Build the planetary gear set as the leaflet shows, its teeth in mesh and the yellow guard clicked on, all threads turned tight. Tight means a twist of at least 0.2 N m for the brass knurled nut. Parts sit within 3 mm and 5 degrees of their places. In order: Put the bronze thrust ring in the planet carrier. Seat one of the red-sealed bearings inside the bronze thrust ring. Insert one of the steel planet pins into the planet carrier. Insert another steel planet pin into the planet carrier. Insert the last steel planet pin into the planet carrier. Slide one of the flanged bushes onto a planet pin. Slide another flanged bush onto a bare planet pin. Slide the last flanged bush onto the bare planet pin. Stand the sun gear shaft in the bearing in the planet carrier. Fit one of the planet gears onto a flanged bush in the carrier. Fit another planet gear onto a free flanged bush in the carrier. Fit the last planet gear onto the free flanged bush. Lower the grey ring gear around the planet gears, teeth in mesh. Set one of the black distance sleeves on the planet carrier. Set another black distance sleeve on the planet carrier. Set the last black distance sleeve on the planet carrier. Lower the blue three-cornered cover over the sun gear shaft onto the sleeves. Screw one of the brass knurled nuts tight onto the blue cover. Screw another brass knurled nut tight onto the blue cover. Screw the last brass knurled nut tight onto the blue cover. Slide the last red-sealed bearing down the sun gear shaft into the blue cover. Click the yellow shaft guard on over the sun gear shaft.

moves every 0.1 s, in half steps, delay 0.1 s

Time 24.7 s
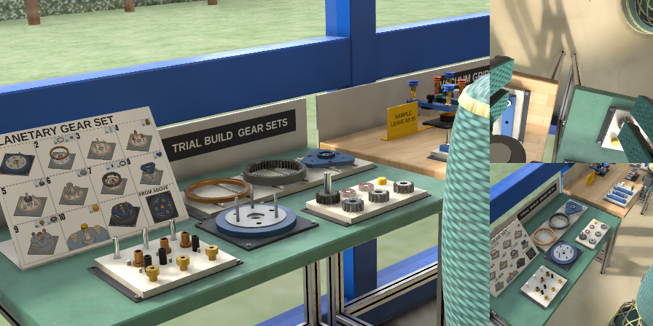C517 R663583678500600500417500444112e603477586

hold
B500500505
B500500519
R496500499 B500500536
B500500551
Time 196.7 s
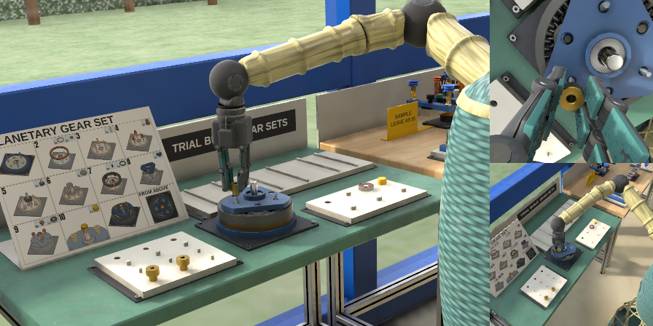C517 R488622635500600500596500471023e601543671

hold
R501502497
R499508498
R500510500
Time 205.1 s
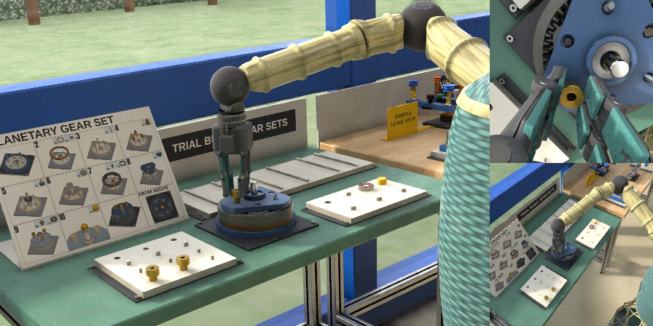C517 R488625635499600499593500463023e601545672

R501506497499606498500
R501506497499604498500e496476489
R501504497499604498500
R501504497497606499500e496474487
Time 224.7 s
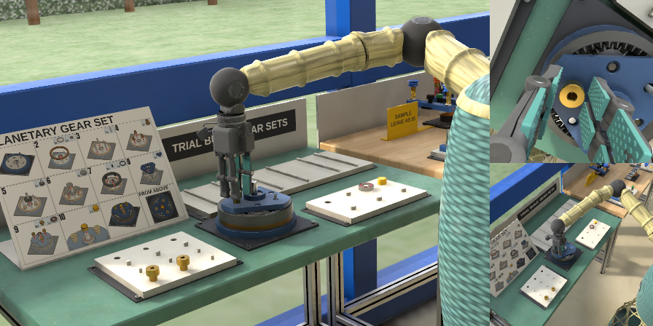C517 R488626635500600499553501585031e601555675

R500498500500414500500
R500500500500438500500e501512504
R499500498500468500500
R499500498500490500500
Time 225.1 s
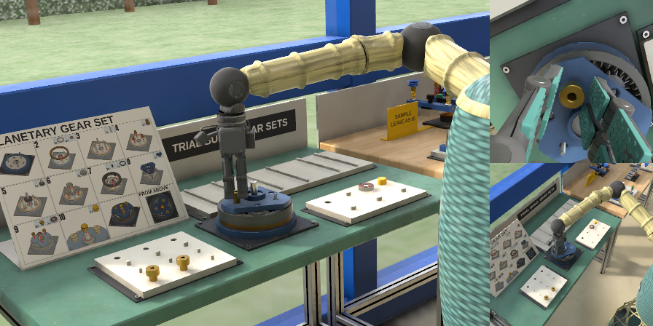C517 R488626635500600499500501600031e601558676

hold
R500500500500500500482
hold
hold
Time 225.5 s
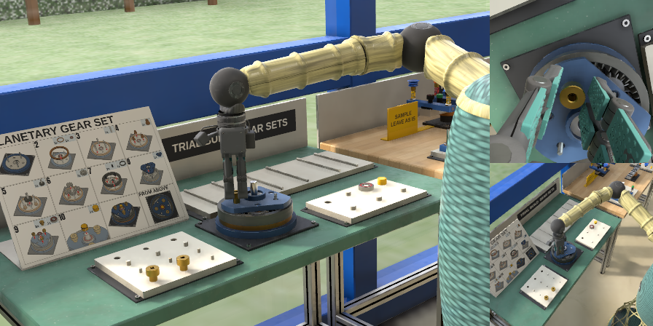C517 R488626635500600499498501600025e601558676

hold
R501500497500506500500
R501506497500520500500
R501510497500540500500e500500500
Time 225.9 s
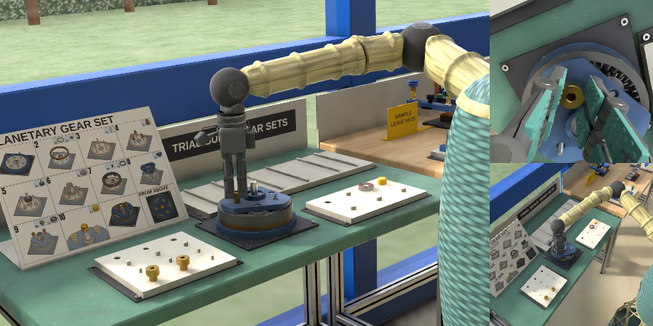C517 R488626635500600499501501600022e601558676

R501510497500570500500e497498499
R501510497499592498500e499488496
R501510497499602498500e499488496
R501510497499606498500e496488495
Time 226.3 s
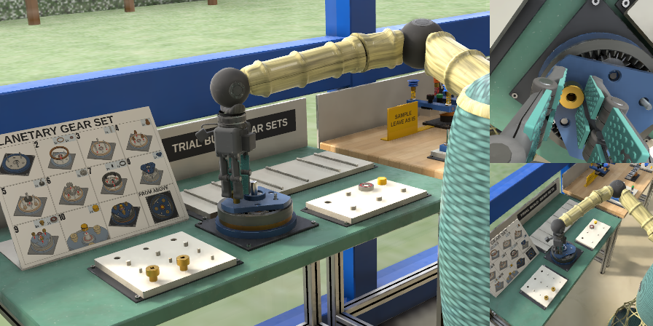C517 R488626635499600500553501585022e601556675

R501510497499606498500e498482494
R501510497499604498500e498482494
R501510497499606498500e498482494
R501510497499604498500e497482492
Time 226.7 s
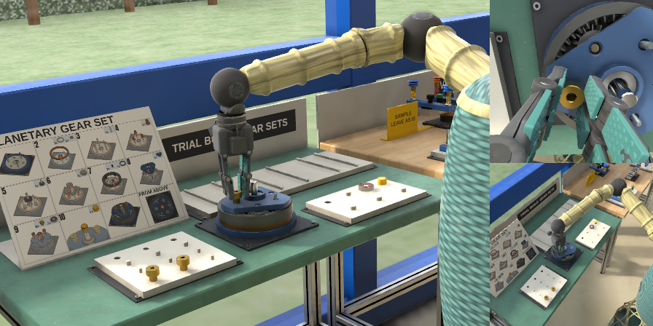C517 R488626635499600500597501523022e601552674

R501510497499606498500e497480492
R501508497499606498500e497480492
R501508497497604499500e497480492
R501508497497606499500e497478491
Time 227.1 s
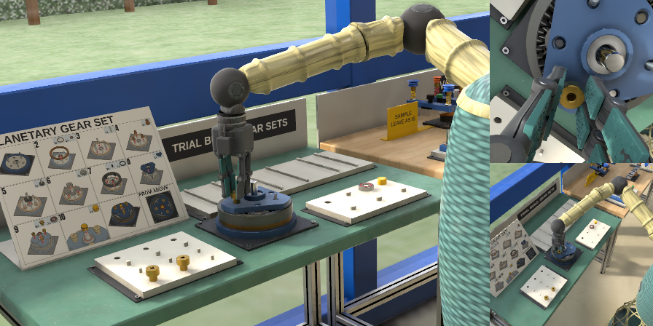C517 R488626635500600500585500448022e601547672

R501508497499606498500e497478491
R501508497499606498500e494478489
R501508497499606498500e494476487
R501508497499604498500e494474487
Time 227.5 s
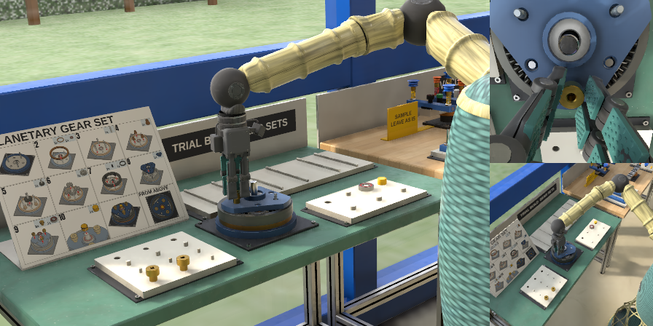C517 R488626635499600500524500403022e600542670

R501508497499606498500e493472485
R501508497499606498500e492472484
R501508497499604498500e492472484
R501508497499606498500e492468482
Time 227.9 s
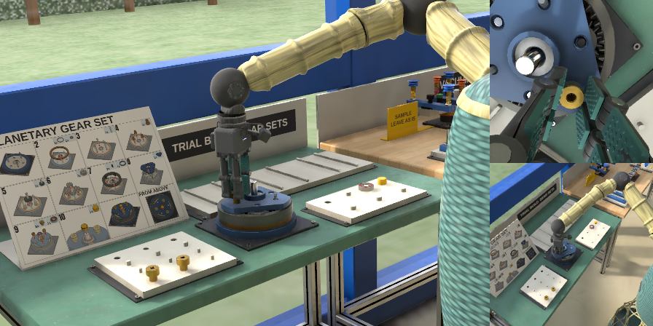C517 R488626635499600500449500414022e600535667

R501508497499610498500e491466480
R501508497499610498500e490466478
R501508497499612498500e489462474
R501506497500612500500e489460472
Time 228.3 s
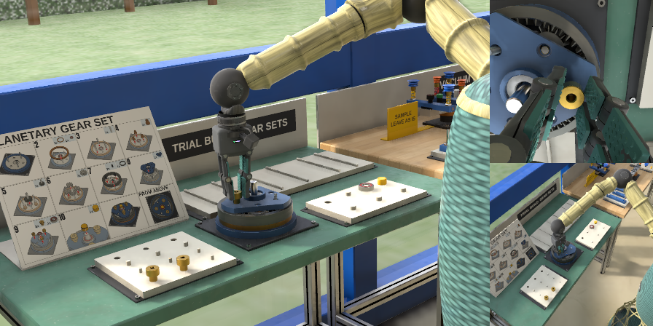C517 R488627635500600500403500477024e598528662

R501504497500612500500
R501504497500612500500e487458466
R501502497499606498500
R501500497499590498500e487466468
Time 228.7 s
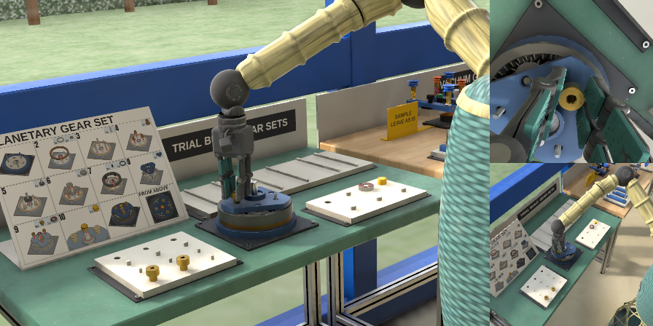C517 R488627635500600500416500555024e596519656

R501500497500566500500
R501500497500532500500
R501500497500512500500
hold
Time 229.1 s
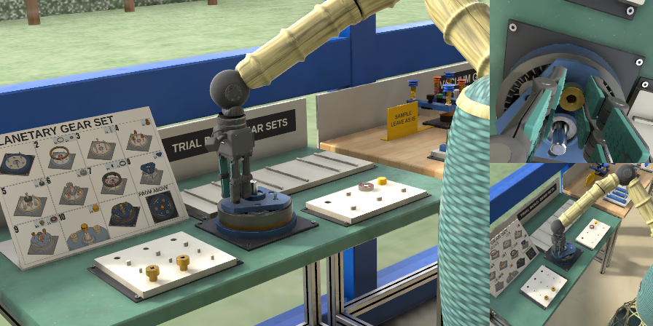C517 R488627635500600500442500581023e594514651

hold
R501500497500502500510
hold
hold
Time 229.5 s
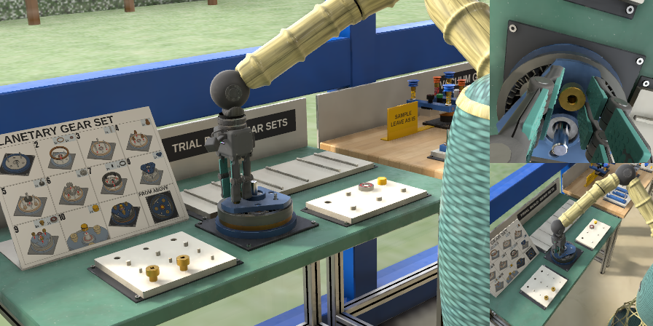C517 R488627635500600500443500582033e594514651

hold
R500494500
R500480500
R496468493500496500500
R487460479500486500500e501494496
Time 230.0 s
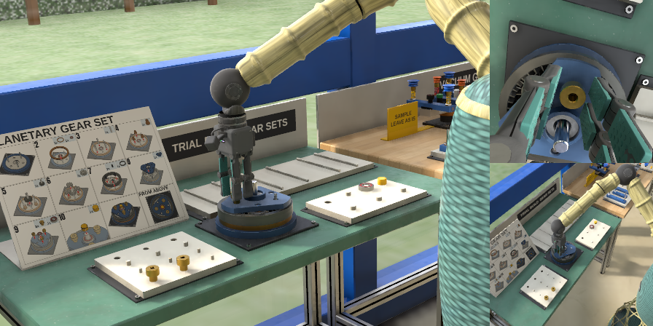C517 R488626635500600500443500582033e594513650

R477464463500476500509e489498493
R470478453500470500500e475502489
R466490444499464498500e465506489
R465498440499462498500e460510488
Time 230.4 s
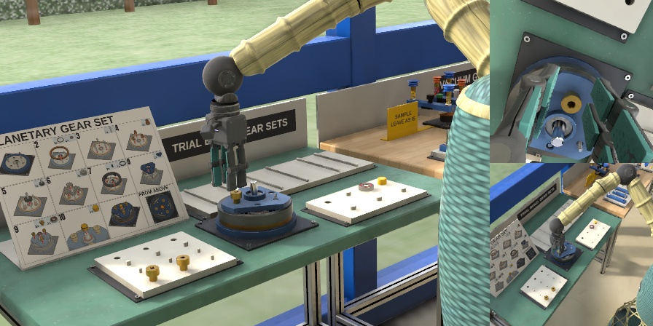C517 R484618628499600500431500572042e592512648

R466502444500462500500e460512488
R466504444500462500500e460514488
R465504444500462500500e460514488
R466508444500462500500e460516486
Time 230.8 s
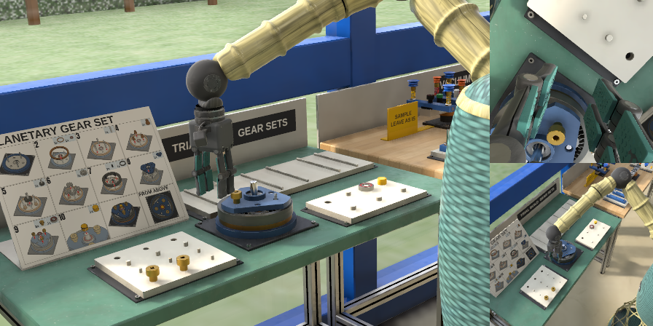C517 R477618615500600500413501550042e583514645

R466508442498462501500e460518486
R466506444498464501500e460518486
R466508444501464502500e457518485
R466510442501462502500e456520483
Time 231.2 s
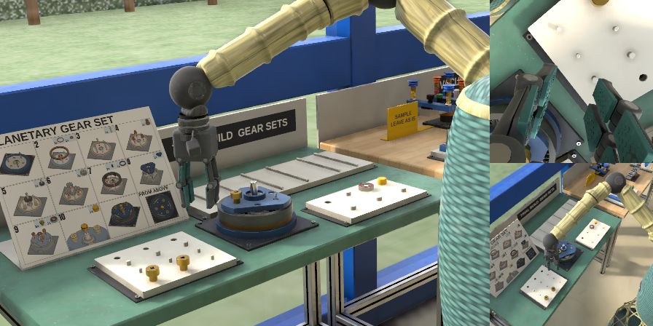C517 R469620603501600499403501523042e574518642

R466512442500462500500e455522479
R465512444500462500500e455522479
R464512442498462501500e455522479
R466512444498462501500e456522477
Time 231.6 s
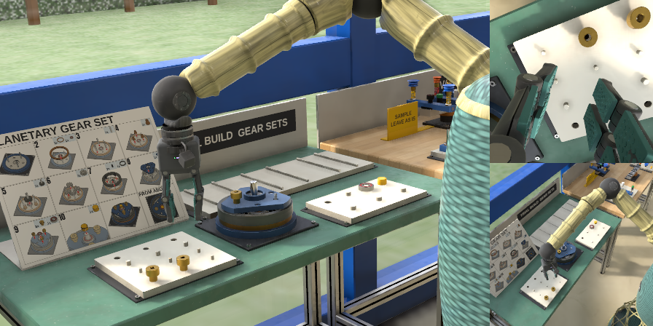C517 R462622591500600500400500495042e564522638

R466514444500462500500e456526477
R466516444501464502500e456528475
R466518444501464502500e458528474
R466522444500462500500e455530473
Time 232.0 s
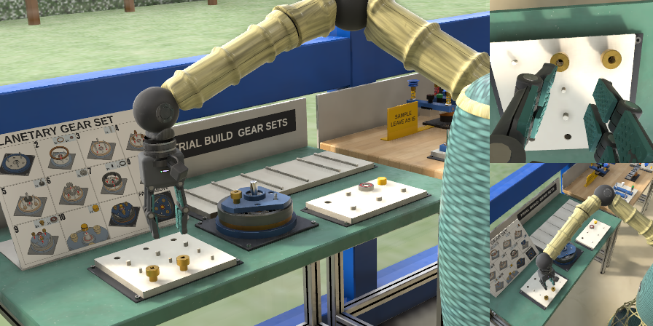C517 R454625579500600500406500467042e554528632

R468524449500466500500e458530474
R480526465500478500500
R489522480499488503500
R496510493499494503500
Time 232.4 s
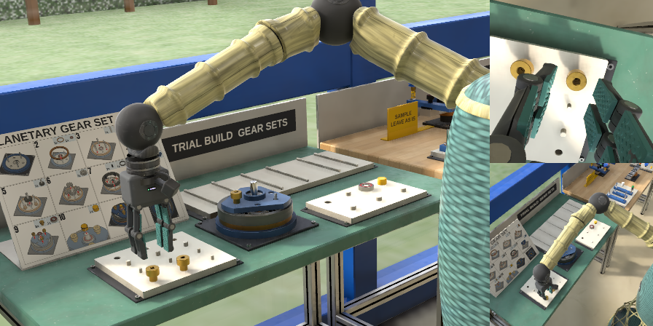C517 R448631568501600500416501446042e545534627

hold
hold
R501508497
R502518499
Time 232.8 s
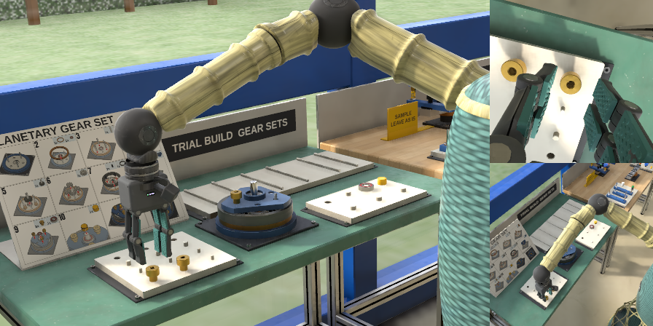C517 R447632567500600500418500443042e545535627

R501530502
R501536502e490520501
R502532499e492516501
R499520498e494512500
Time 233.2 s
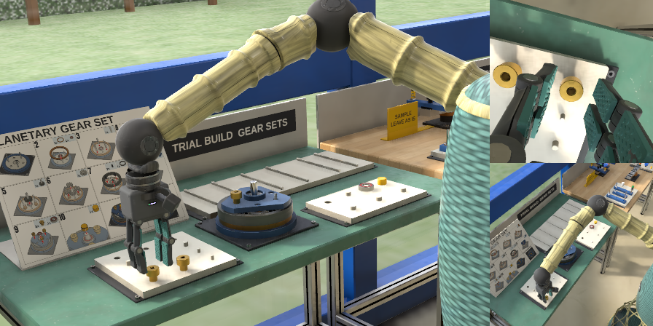C517 R448638567500600500418500443042e543537627

R499510498
hold
hold
R500500500500500500471
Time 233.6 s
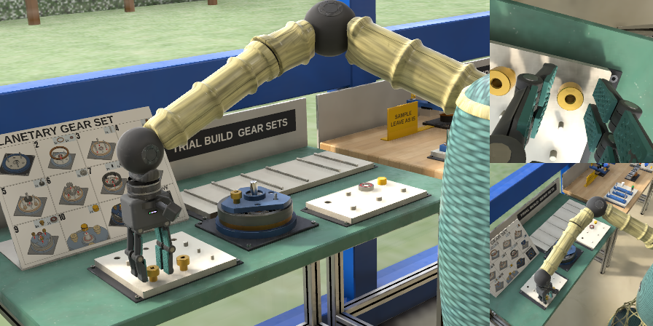C517 R447641567500600499417500444042e543539627

R500500500
hold
hold
hold
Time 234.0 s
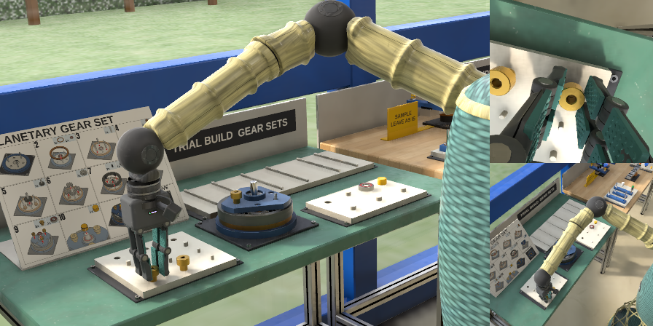C517 R447641567500600499417500444023e543539627

hold
R500486500
R503474501502498499500
R508464510502492499500
R513462521500482500500e523490524
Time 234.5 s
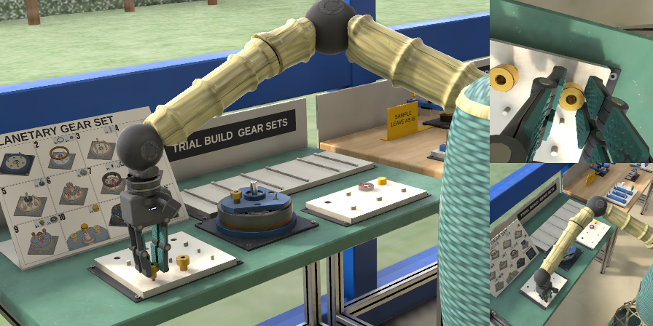C517 R448638568500600500418500443023e543537626

R518464536497474499500e532498538
R524472547499466498500e537500542
R527476548500464500500e537500542
R529478547500464500500e539500542
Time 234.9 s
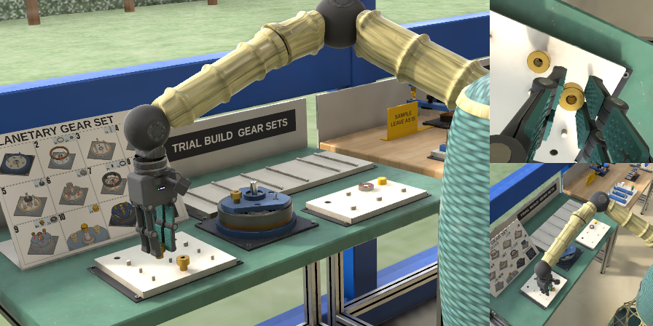C517 R451631575500600499430500429023e550536633

R529480547500464500500e539502540
R527482548502462499500e538504538
R527480548502462499500e535504537
R526482546499462498500e537506536
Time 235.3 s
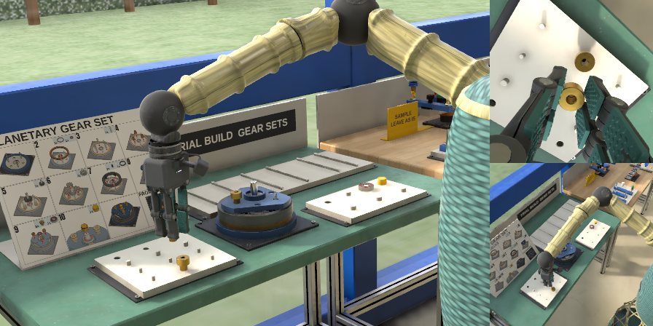C517 R457627585500600500452500412023e558536642

R529484547499464498500e539506535
R527484548500464500500e539506533
R527482548500462500500e541504533
R528484546502464499500e538508532
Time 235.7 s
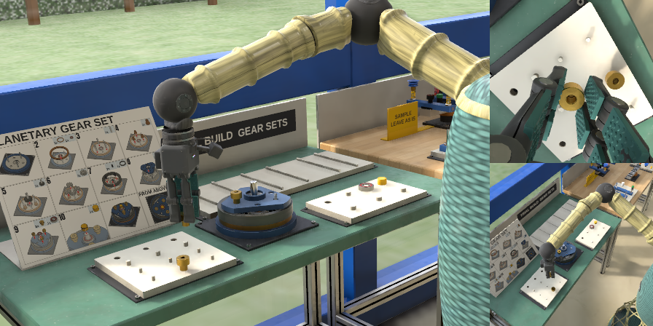C517 R463623596500600500479500402023e567537650

R529484547502464499500e540508531
R527486548500464500500e539510529
R527486548499464498500e539510529
R527486548499462498500e539510527
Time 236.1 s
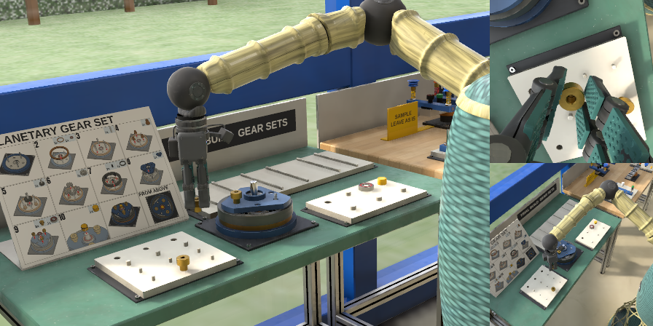C517 R469620606500600500506500400023e576539657

R526486546500462500500e539512527
R528486546500464500500
R527486548500464500500
R527486548502462499500
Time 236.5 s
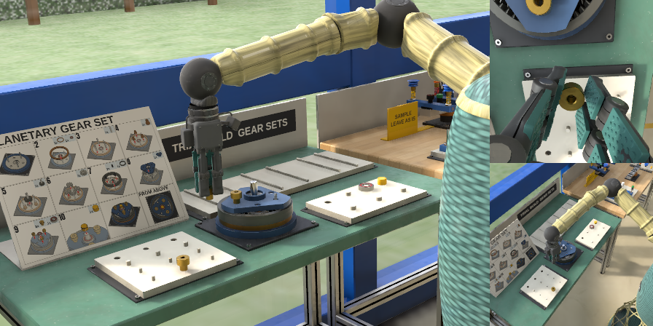C517 R475617616500600500534500406023e585541663

R526488546502462499500e539514523
R527490548500464500500e539516523
R527494548500464500500e539514521
R526492546500464500500e538512519
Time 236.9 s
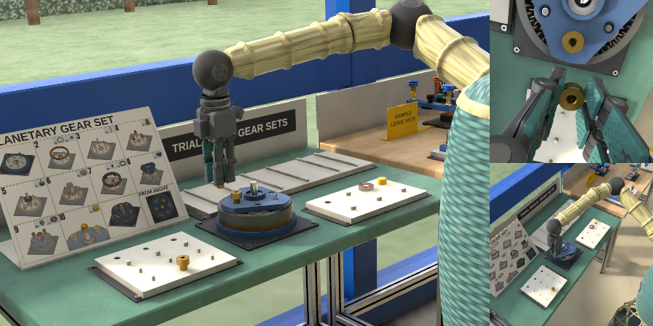C517 R481614627500600500559500419023e594544668

R528496546500464500500e536518520
R526500546502462499500e535518518
R527504548502462499500
R527506548499464498500
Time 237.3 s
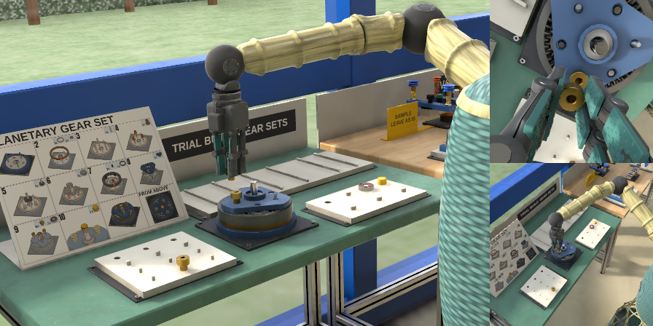C517 R487614638499600500579500439023e602547672

R528508546499464498500
R529510547500464500500e537522517
R526516546500464500500e535526518
R525524544500466500500e530526515
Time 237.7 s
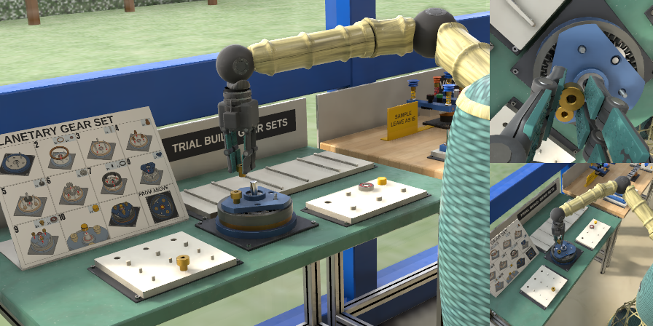C517 R493615648500600499593500463023e610551676

R516528530502476499500
R509528514502486499500
R503516503
R500504500
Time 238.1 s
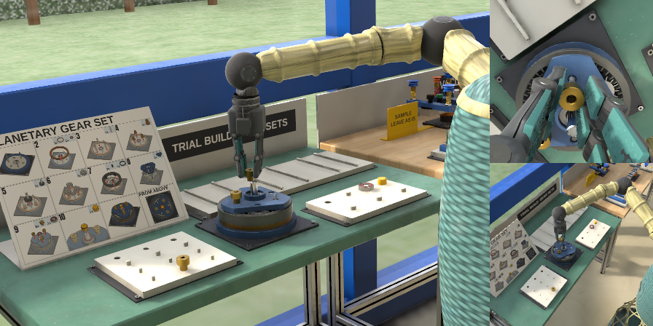C517 R497621655500600500598500481023e614555678

hold
hold
R499504498
R500510500498500501500
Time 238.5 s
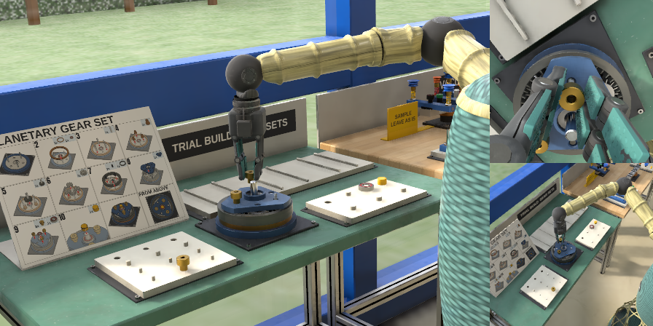C517 R497622656500600500598500481023e614556678

R500512500
R500512500
R499512498
R499510498500502500500
